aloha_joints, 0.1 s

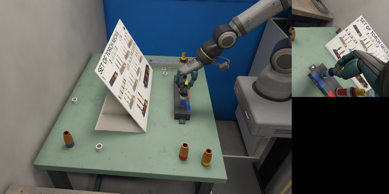R joints 28 -9 40 137 9 14 -2, 419 87 133, 0 0 -100, 99 12 0, 7, tips 12 29 105, 20 47 105, 6 51 106. Torso joints 568. Base. Camera 515 742 627, 6 -76 -64, -100 -7 0
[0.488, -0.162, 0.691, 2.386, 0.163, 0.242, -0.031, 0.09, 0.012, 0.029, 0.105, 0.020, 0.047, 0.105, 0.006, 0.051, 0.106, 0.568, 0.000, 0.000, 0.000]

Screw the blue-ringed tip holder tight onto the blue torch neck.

[1.009, -0.363, 1.280, 2.347, 0.010, 0.347, 0.594, 0.00, 0.013, 0.038, 0.102, 0.019, 0.044, 0.104, 0.005, 0.044, 0.103, 0.568, 0.000, 0.000, 0.001]
